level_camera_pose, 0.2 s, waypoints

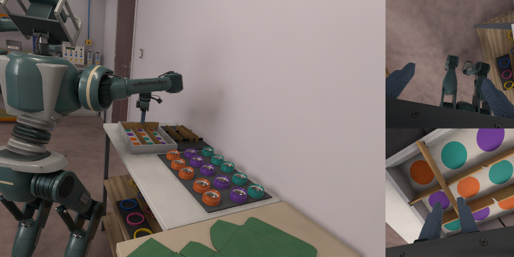R -230 425 1377, -1 100 -1, 22 -1 -98, 25. L -737 198 1332, 0 100 0, 99 0 -10, 110. Base. Camera 499, 4 30 95, 99 -15 0
R443606594499600499522499402025 L316549583500600500599500490110 B500500500

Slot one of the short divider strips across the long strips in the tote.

R442606594501600502535501406025
